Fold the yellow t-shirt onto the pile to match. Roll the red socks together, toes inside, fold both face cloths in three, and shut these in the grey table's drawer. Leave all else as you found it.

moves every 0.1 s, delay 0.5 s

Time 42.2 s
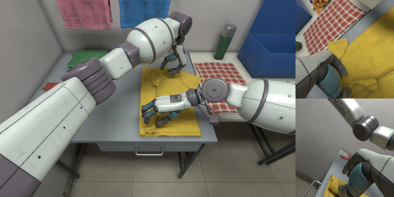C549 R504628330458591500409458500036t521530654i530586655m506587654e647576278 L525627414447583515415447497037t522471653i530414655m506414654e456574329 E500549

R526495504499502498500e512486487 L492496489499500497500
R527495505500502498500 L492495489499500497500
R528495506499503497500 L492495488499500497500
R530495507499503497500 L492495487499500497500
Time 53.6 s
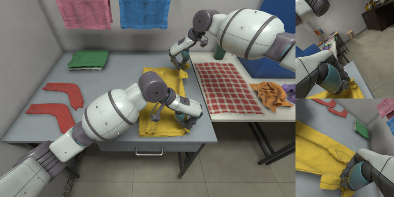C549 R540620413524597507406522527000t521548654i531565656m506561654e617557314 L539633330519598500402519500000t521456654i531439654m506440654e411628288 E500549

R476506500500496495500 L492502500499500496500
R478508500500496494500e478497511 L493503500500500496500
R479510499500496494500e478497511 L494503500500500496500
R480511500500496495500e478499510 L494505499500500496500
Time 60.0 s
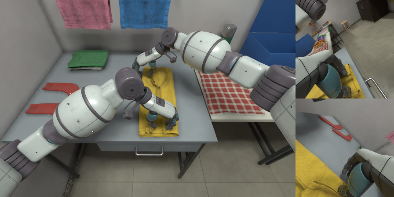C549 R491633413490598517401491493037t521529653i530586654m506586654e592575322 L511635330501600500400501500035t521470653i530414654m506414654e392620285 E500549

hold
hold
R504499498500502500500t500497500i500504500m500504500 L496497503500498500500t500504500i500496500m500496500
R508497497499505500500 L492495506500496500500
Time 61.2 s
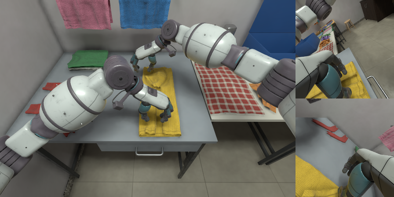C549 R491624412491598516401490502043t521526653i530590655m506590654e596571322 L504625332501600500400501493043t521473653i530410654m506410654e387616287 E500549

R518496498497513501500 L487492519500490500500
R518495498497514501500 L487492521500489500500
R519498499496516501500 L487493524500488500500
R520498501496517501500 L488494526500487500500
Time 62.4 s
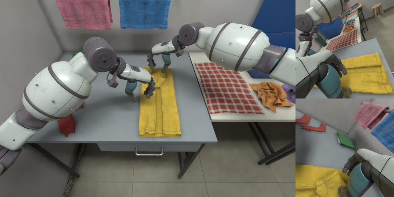C549 R511621410493599508416490554044t521526653i530590655m506590654e617564312 L490617356501600500412500452043t521474653i530410654m506410654e382611288 E500549

R517506511497518501500 L502508555501485499500
R513506510497517501500e499497501 L503509554501485499500
R508507509497515500500 L503509551501485499500
R505506509498513500500 L504510547501485499500
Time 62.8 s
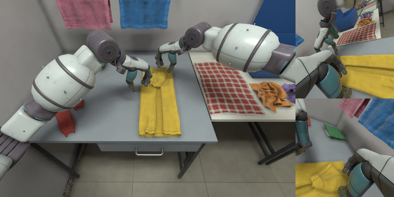C549 R521622413493600505432492573044t521526653i530590655m506590654e621562310 L488617374502600498424501435043t521474653i530410654m506410654e388610293 E500549

R502507508499509499500 L505510541501486499500
R500507508500506499500 L506509535501487500500
R498507507500503499500 L506509528502489500500
R499508507500503499500 L506509524502491500500
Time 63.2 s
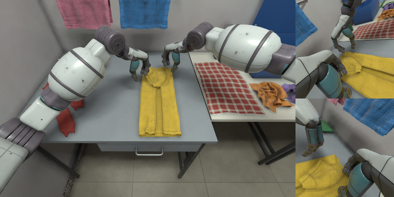C549 R528624418493600501452495588044t521526653i530590655m506590654e622562310 L488620396505600498440501420043t521474653i530410654m506410654e398609300 E500549

R500508507 L505510520501494500500
R499508507500502500500 L506510517501495501500
R499508507500502500500 L506510514501496501500
R499507506500502500500 L507510512501497501500
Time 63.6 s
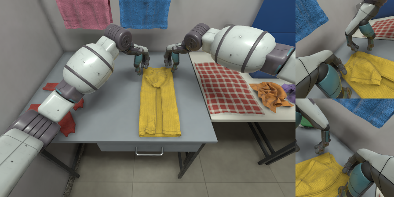C549 R529627421493600500465498594044t521526653i530590655m506590654e619562311 L490624413507600498457501410043t521474653i530410654m506410654e408607306 E500549

R499507505500502499500 L505509511500497501500
R499506506 L506509510500497501500
R499506506500502500500 L505508508501497500500
R500506505 L505509507501498500500
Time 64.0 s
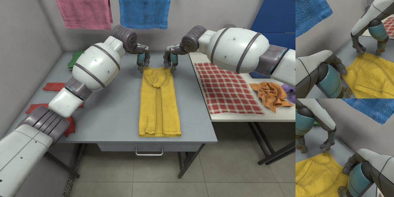C549 R529630424494600500468498595044t521526653i530590655m506590654e616564313 L492628422507600499466502406043t521474653i530410654m506410654e415607309 E500549

R499505504 L505508506500498501500
R500504504501501499500 L505506505500498501500
R500503503 L503504503
hold
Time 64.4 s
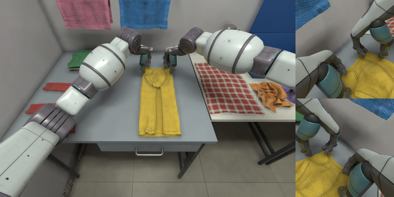C549 R528633426495600500470499595044t521526653i530590655m506590654e613565314 L494632427506600499471501404043t521474653i530410654m506410654e420606311 E500549

hold
hold
hold
hold
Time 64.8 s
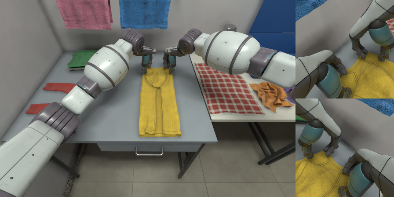C549 R528635428494600500472498596044t521526653i530590655m506590654e612566315 L496635429505600499474501404043t521474653i530410654m506410654e423606312 E500549

R500501500 L500501500
R499506499 L500506501
R498511499500500499500 L500511502500500501500
R498515499 L500514502
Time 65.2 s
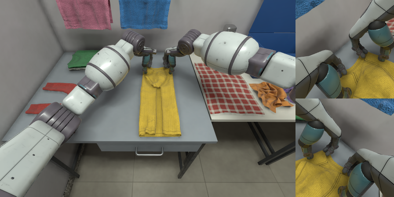C549 R528636429495600500472498596044t521526653i530590655m506590654e611566315 L496635430505600500474501403043t521474653i530410654m506410654e424606312 E500549

R498514499500500499500 L500512502500500501500
R499511499 L500509501
R500506500 L500505500
L500505500t500501501m500499501
R500504500m500501501
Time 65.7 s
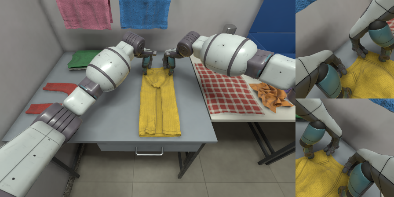C549 R528638428496600500472498596044t521526653i530590655m506590654e611568315 L496638430504600500474501403043t521474653i530410654m506410654e424607312 E500549

Rt502499501 Lm500499501
hold
R501505501t502498501 Lm500498501
hold
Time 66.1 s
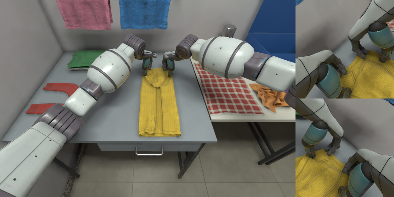C549 R527641429496600500472498596043t520527653i530590655m506590654e610569316 L496641431504600500474501403043t521473653i530410654m506410654e425607312 E500549

Rt502498500 Lt501502500
hold
Rt503498500 Lm500498501
R501505500t501503500i500497500m500496500 L500505500t500496500i500502500m500503500
R501504498t501504500i500495500m500495500 L500505499i500504500m500505500
R500505497t500504500m500495500 L500505497t500495500
R500505497t500504500i500495500m500495500 L499504497t500495500i500504500m500504500
R500504498t501504500i500495500m500495500 L499504497t501496500i500504500m500504500
R500504498i500495500m500495500 L500505498t501496500m500504500
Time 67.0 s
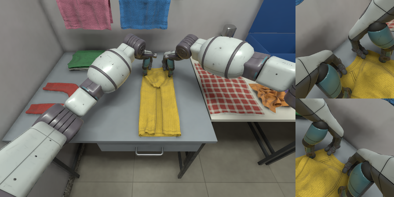C549 R527641429496600500472499596044t521526653i530590655m506590655e610569316 L496640431504600500474501403043t521474653i530410654m506410654e425607312 E500549

R500504497t501504500i500495500m500495500 L500505497t501496500i500504500m500504500
R500505497t501504500i500495500m500495500 L500504497t501496500i500504500m500504500
R501505497i500495500m500495500 L500505497t501496500m500504500
R500504497t501503500i500495500m500495500 L500505497t501496500i500504500m500504500
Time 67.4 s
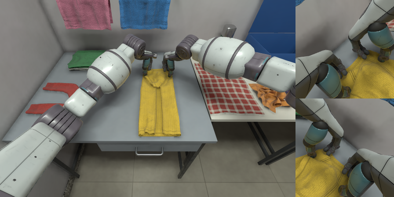C549 R527641428496600500472499596035t520530653i530585655m506585654e610569315 L496640430504600500474501403034t521469653i530414654m506415654e424608311 E500549

R500505497t501503500i500495500m500495500 L499505497t500496500i500504500m500504500
R500505497t501503501i500494500m500495500 L499505497t501496500i500504500m500504500
R501505497t501503501i500494500m500495500 L499505498t501496500i500504500m500504500
Rt501504501i500494500m500495500 Lt501496500i500504500m500504500
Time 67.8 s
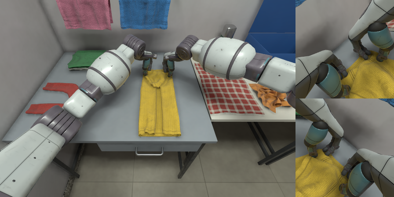C549 R527641426496600501472498596024t520534653i530579655m506579654e611570315 L496640429504600500474501404025t521465653i530419654m506420654e424608311 E500549

Rt501505500i500493500m500495500 Lt500496500i500504500m500504500
R501505500t501506500i500493500m500494500 Lt500496500i500505500m500504500
Rt501507500i500492499m500494500 Lt500495500i500505500m500504500
Rt501505499i500493498m500493499 Lt500494500i500505500m500505500
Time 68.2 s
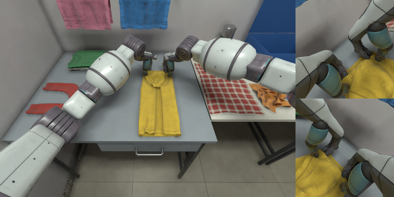C549 R527641425496600501472498596015t520538653i530573655m506573654e612570314 L496641427504600500474501403017t521461653i530423654m506424654e423609310 E500549

Rt501508498i500492498m500496498 Lt500499500i500505500m500505500
Rt502515495i499489496m500494497 L499505501i500506500m500505500
R501505501t502522493i499485494m501493496 Lt500500499i500506500m500506500
Rt502523492i499485494m501492496 L499505500i500507499m500506499
